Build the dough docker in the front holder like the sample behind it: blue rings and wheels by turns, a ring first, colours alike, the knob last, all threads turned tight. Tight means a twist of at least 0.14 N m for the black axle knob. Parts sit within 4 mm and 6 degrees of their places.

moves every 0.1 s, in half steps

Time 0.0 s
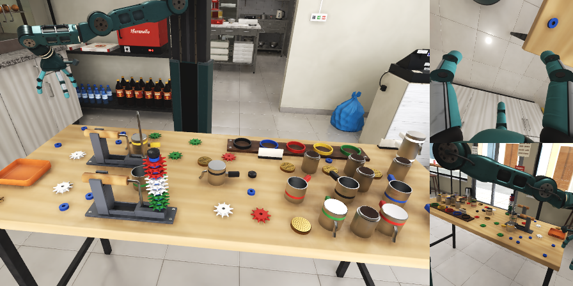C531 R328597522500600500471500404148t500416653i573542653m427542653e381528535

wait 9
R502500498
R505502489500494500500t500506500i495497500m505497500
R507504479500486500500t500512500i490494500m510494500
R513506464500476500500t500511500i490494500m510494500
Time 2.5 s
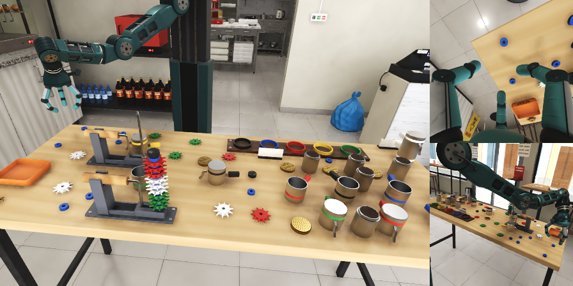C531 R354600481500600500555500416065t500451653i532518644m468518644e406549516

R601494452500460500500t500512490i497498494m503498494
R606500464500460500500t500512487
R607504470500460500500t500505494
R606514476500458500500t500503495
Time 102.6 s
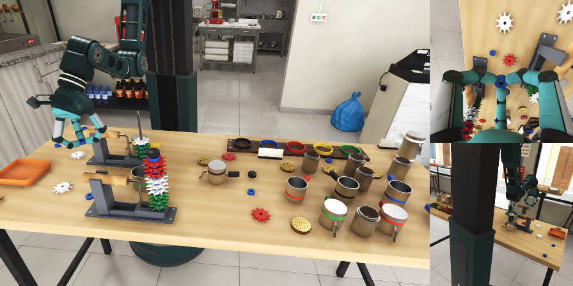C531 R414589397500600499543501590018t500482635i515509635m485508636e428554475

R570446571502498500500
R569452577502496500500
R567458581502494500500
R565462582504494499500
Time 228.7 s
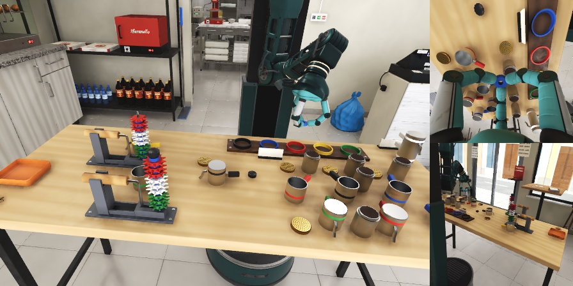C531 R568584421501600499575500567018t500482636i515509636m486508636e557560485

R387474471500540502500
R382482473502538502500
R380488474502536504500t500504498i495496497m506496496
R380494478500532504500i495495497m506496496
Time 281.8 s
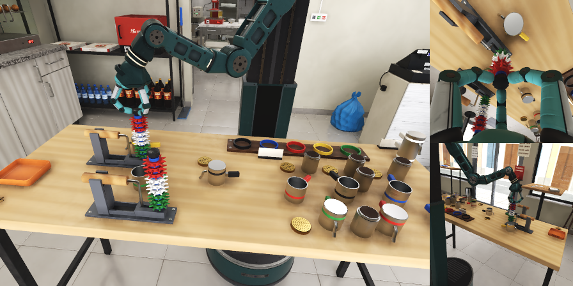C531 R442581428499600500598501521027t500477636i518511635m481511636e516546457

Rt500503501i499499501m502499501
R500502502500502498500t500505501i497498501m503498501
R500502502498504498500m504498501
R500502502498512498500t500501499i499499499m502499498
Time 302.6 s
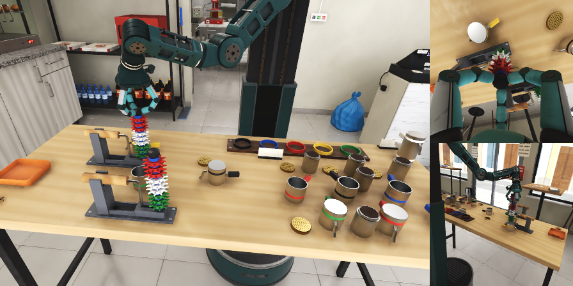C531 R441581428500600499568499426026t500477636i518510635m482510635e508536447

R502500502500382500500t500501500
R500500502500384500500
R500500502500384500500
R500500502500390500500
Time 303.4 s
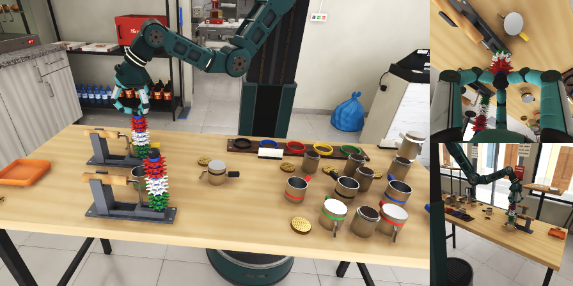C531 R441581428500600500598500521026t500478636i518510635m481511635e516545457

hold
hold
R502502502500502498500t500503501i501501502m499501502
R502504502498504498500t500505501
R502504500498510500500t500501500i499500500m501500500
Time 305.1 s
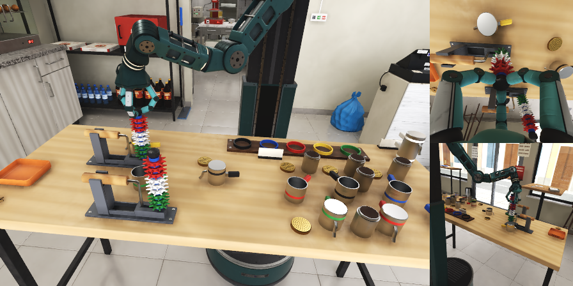C531 R441582428500600499586500448022t500481635i516509635m482510635e513541450

hold
hold
R500498500500514500500
R500496502502528500500
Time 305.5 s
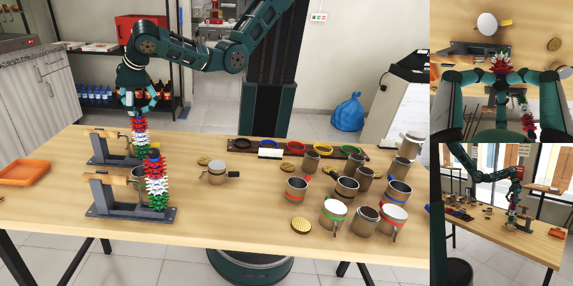C531 R441582429500600499584500446022t500481635i516509635m482510635e512541450

R500496500502542500500
R500496500500550500500
R500498500500552500500
R500498502500550500500
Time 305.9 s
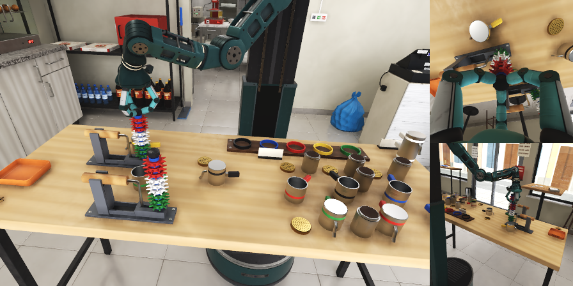C531 R441582429500600500562500422022t500481635i516509635m482510635e509537447

R500498502500544500500
R500496502500538500500
R500498502500524500500
hold
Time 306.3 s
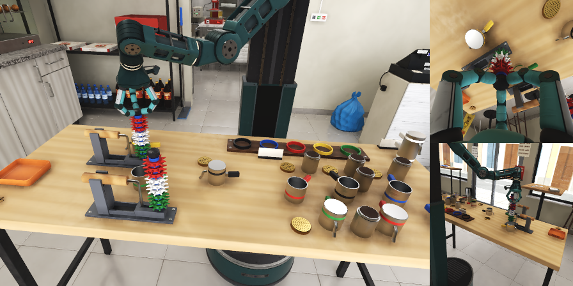C531 R442582429500600500541500409022t500481635i516509635m482510635e506533445

R500498500
hold
R500498500
hold
hold
R500496500
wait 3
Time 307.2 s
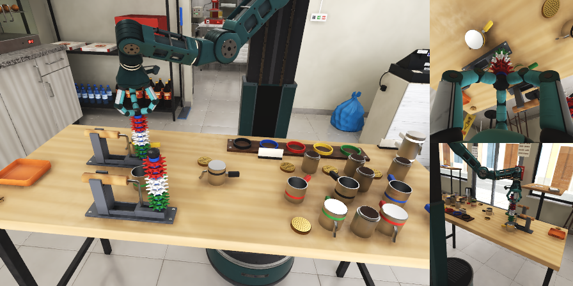C531 R441582429500600500541500409023t500480635i516509635m482510635e505532445

Rt500503498i495496497m505497497
Rt500501500i499500500m501500500
Rt500499500i501500500m499500500
R500498502t500499500i501501500m498501500
Rt500498499i502501499m498501499
Rt500497499i502501499m498501499
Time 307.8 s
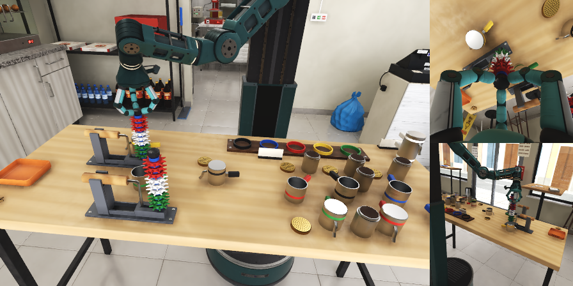C531 R441581429500600500540500408027t500478635i519511636m480511635e505532445

Rm498501500
Rt500498500i502501500m499500500
Rt500499501i502501501m500500501
Rt500499501m500500501
Rm499500501
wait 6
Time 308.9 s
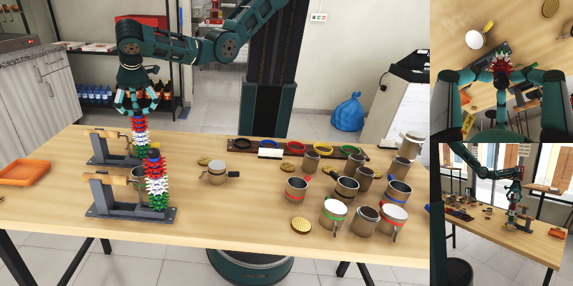C531 R441581429500600500540500408032t500475636i521512636m479512636e505532445

R500488500t500494500i505503500m495503500
R500476498500498502500t500490504i510506505m490506505
R500466498500490502500t500487510i511506511m489506511
R504462498502482500500t500483515i516509515m489507513
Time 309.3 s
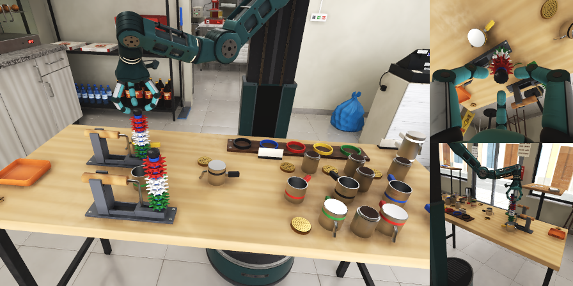C531 R441576429499600500544500410056t500464643i531518644m469518644e505532445

R508454499502474500500t500482512i515509511m485509511
R514450500500468500500t500481506i517510506m483510506
R520458504500464500500t500485502i514508502m484509503
R525466507500462500500t500491500
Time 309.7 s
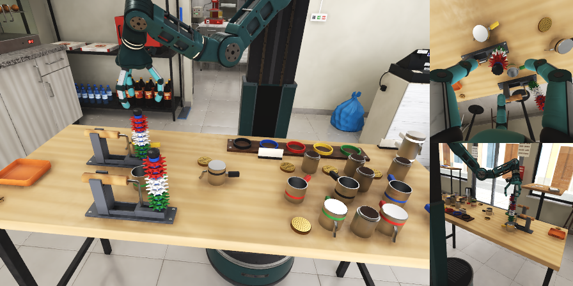C531 R444567429499600500563501423099t500442653i550529653m450529652e508535446

R529476509500462500500t500495500
R531480510500462498500
R535484514500462498500
R538486516500464500500
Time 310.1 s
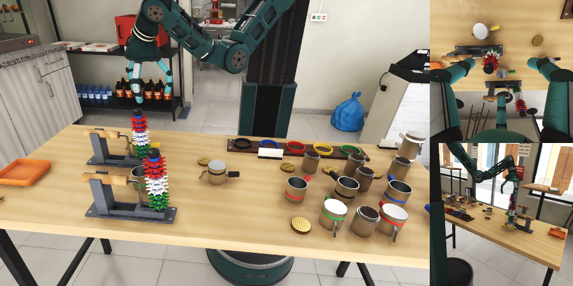C531 R451563431499600500582500443105t500439653i553530653m447530653e513541449

R546488519500464500500
R552490520500462500500
R554492524500462500500
R550494524500464498500
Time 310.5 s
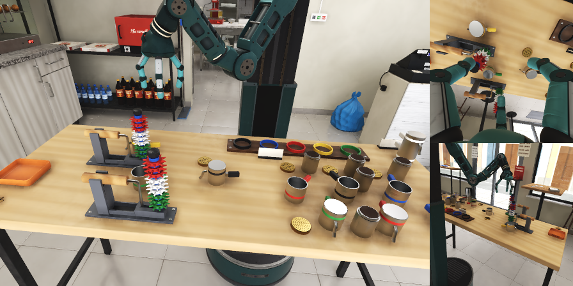C531 R461561436499600500594501466105t500439653i553530653m447530653e520547453

R544494523500466498500
R536494520500468498500
R528496517500474500500
R519498512500482500500
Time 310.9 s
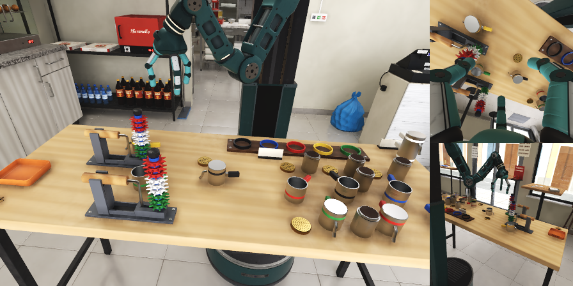C531 R468560440499600500599501487105t500439653i553530653m447530653e526551458

R509498507500490500500
hold
hold
hold
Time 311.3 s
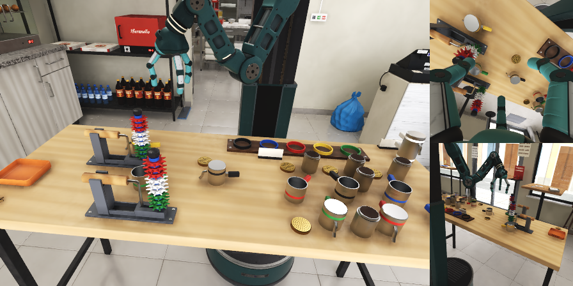C531 R469560440499600500599501490105t500439653i553530653m447530653e526552459

hold
hold
hold
hold
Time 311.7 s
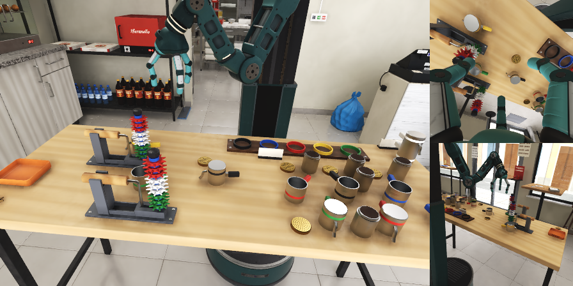C531 R469560440499600500599501489105t500439653i553530653m447530653e526552459

hold
hold
hold
hold
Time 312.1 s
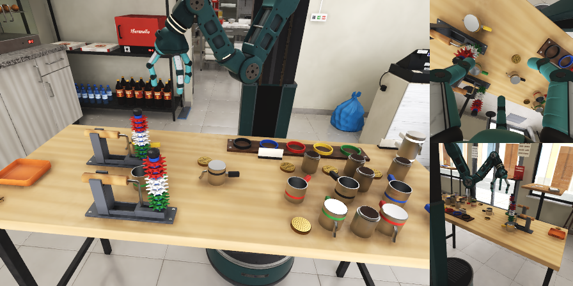C531 R469560440499600500599501489105t500439653i553530653m447530653e526552459

done
